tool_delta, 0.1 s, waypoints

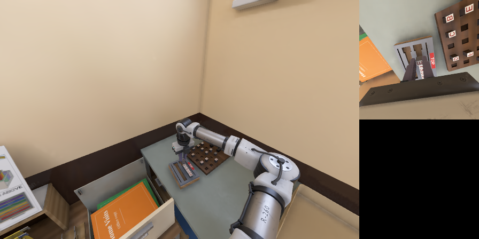R 17 533 492, -2 100 3, 88 1 48, 17. Base. Camera 1423, 0 49 87, 100 0 0

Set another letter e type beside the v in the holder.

R498499505500500500483 B500500500
